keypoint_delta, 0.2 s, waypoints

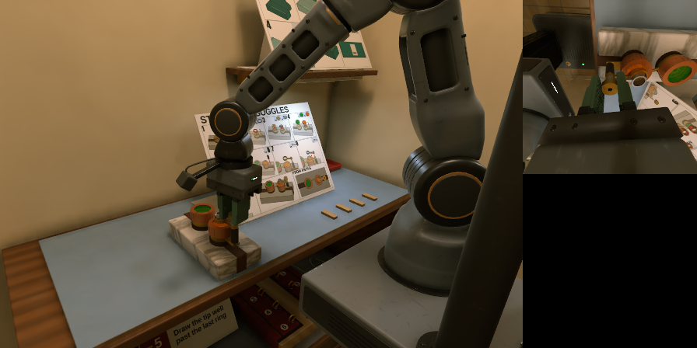R -44 307 573, 0 100 0, -79 0 61, 23. Base. Camera 1291, 1 36 93, 100 -3 0

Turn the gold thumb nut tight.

R500500501477500497521500504 B500500500
